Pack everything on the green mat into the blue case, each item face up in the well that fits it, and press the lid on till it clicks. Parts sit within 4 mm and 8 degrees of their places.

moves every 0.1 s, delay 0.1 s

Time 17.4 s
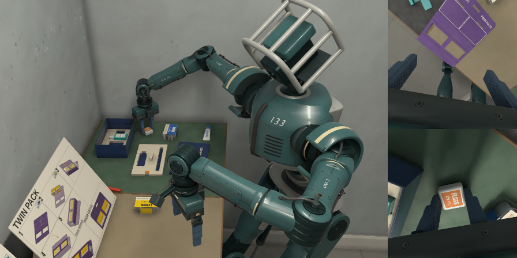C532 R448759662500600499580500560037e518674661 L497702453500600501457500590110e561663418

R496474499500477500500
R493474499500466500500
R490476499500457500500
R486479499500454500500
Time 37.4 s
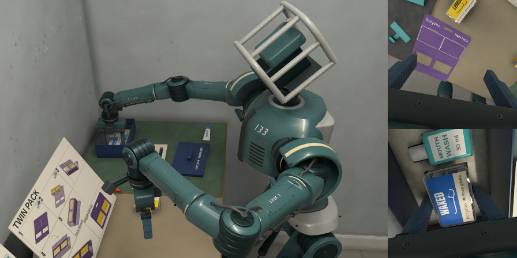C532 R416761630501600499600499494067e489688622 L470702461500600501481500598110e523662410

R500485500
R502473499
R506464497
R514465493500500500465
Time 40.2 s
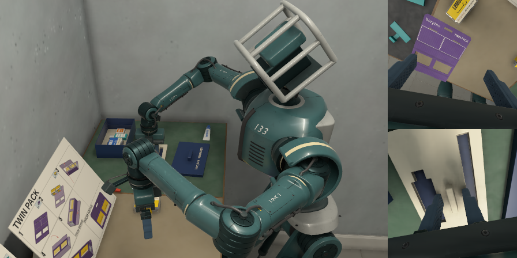C532 R458761610500600499600500495032e517681649 L470702461500600501480500598110e523662410

hold
hold
hold
hold
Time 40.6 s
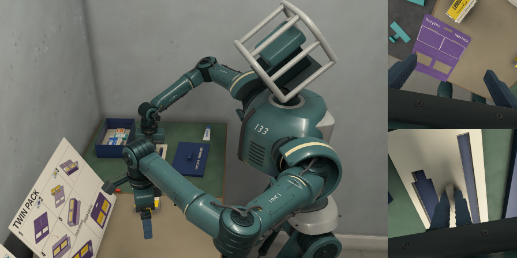C532 R458762610500600499600500495009e517681649 L470702461500600501480500598110e523662410

hold
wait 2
R500490500
R499478500
R495466504
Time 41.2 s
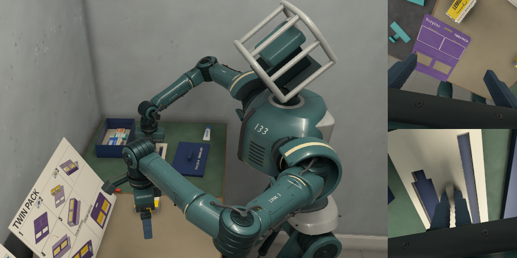C532 R458757610500600499600500495009e518680649 L470702461500600501480500598110e523662410

R489461509
R480464516
R470469524
R464479529500501500500e484495492
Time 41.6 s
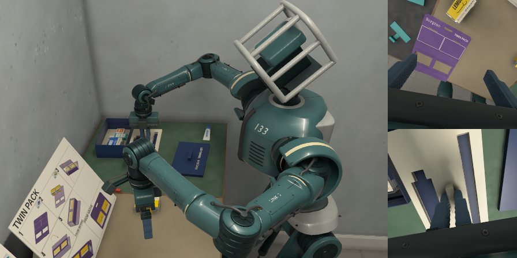C532 R449742617500600499600500495009e517677649 L470702461500600501480500598110e523662410

R460488532
R459494532
R459498532
R461501531
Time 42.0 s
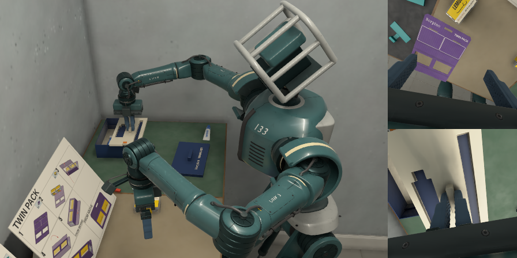C532 R432738630501600499600499494009e506677642 L470702461500600501480500598110e523662410

R466503528
R473507521
R481511515
R490512508
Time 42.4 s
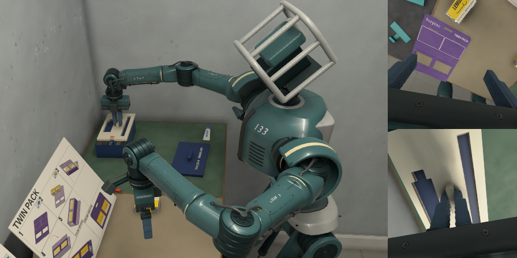C532 R420741640500600499600500494009e494679631 L470702461500600500481500598110e523662410

R496511503501501500500
R499507501
hold
hold
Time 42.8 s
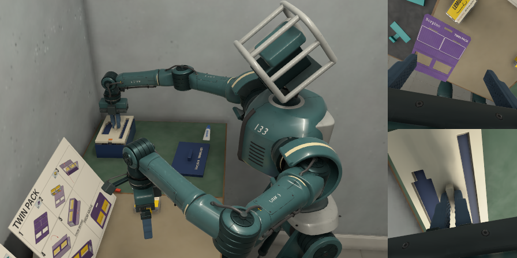C532 R419744641500600500600500493009e492680629 L470702461500600501481500598110e523662410

hold
R500501500
R500502500500499500500
R500503500
R500503500
R500505500
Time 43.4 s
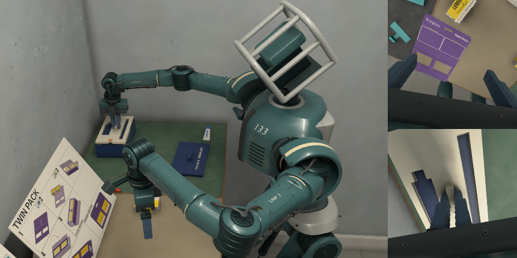C532 R419745641500600500600500494009e492681628 L470702461500600501481500598110e523662410

R500507500
R500509500
R500511500
R500512500
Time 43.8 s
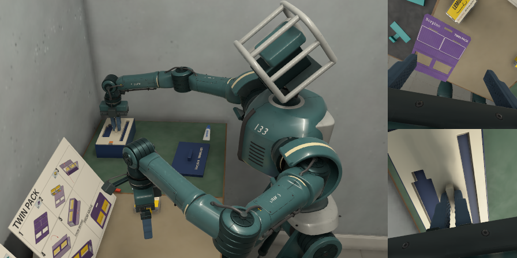C532 R419748641500600499600500494009e492683628 L470702461500600501481500598110e523662410

R500512500
R500508500
R500505500
hold
